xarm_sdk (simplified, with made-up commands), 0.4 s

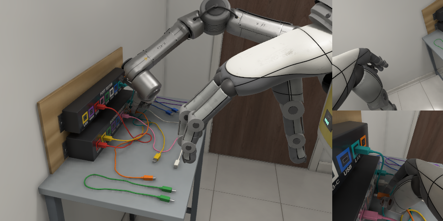R 727 -325 53, 44 -19 -88, -32 -95 5, 1, tips 17 38 133, 17 61 135, 7 49 68, -11 46 60. L 463 403 396, 0 0 -100, -100 0 0, 104, tips 9 10 133, 25 -112 135, 6 -113 135, -11 -113 131. Base. Camera 535 696 585, 6 -89 -46, -100 -8 4
right.set_servo_cartesian([726.9, -325.4, 53.1, 177.0, -28.4, -17.3])
right.set_gripper_position(8)
right.move_thumb(16.6, 38.0, 133.4)
right.move_index(17.4, 61.3, 134.8)
right.move_middle(7.2, 49.0, 67.8)
right.move_ring(-10.8, 46.3, 60.2)
left.set_servo_cartesian([462.5, 403.4, 395.9, 179.9, 0.0, -90.0])
left.set_gripper_position(850)
left.move_thumb(8.8, 9.9, 133.1)
left.move_index(24.9, -112.5, 134.8)
left.move_middle(6.5, -112.6, 135.3)
left.move_ring(-11.4, -113.2, 131.3)
base.move(0.0, 0.0, 0.0)

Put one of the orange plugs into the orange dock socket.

right.set_servo_cartesian([704.3, -308.4, 59.4, 177.7, -28.5, -15.5])
right.set_gripper_position(1)
right.move_thumb(19.1, 49.0, 129.8)
right.move_index(19.2, 50.9, 131.0)
right.move_middle(7.1, 49.0, 67.3)
right.move_ring(-10.8, 45.4, 60.8)
left.set_servo_cartesian([462.4, 403.2, 396.1, 179.9, 0.0, -90.0])
base.move(-0.1, 0.0, 0.0)
